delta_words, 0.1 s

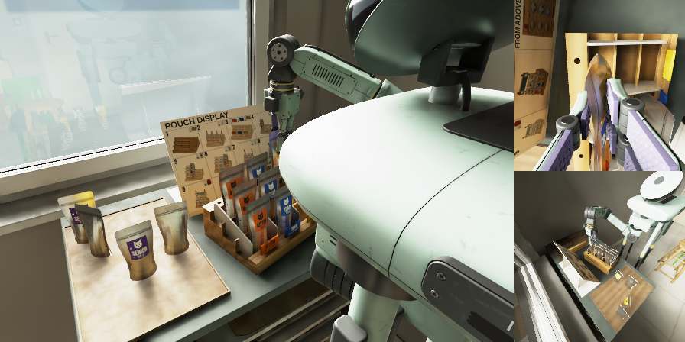R 64 351 822, -1 100 1, 70 1 -71, 14. Base. Camera 585, 0 48 88, 100 0 0

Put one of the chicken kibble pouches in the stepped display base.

R right 1 down 7 tipaway 0 close 1 B500500500
